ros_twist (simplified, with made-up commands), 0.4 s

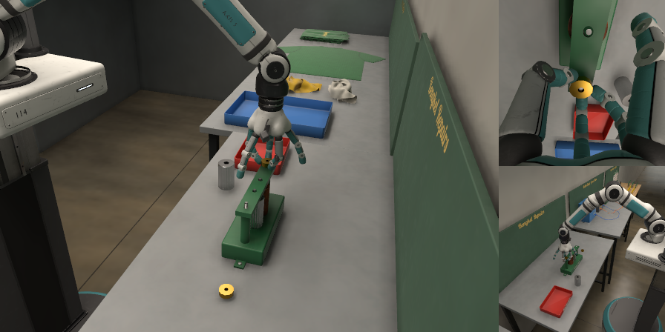R 593 283 155, -1 0 -100, -77 64 1, 26, tips 0 -22 145, 89 -29 145, 11 17 146, -12 16 147, -89 -29 145. Base. Camera 909 -592 676, -33 80 -50, 92 40 3

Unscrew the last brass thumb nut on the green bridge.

twist: {linear: {x: 0.000, y: 0.000, z: 0.000}, angular: {x: -0.01, y: 0.00, z: 0.37}}
gripper: {position: 0.029}
thumb: {thumb_x: 0.000, thumb_y: -0.021, thumb_z: 0.010}
index: {index_x: 0.000, index_y: 0.000, index_z: 0.000}
middle: {middle_x: 0.015, middle_y: 0.023, middle_z: 0.013}
ring: {ring_x: -0.019, ring_y: 0.022, ring_z: 0.013}
little: {little_x: 0.000, little_y: 0.000, little_z: 0.000}
cmd_vel: {linear: {x: 0.000, y: 0.000}, angular: {z: 0.000}}
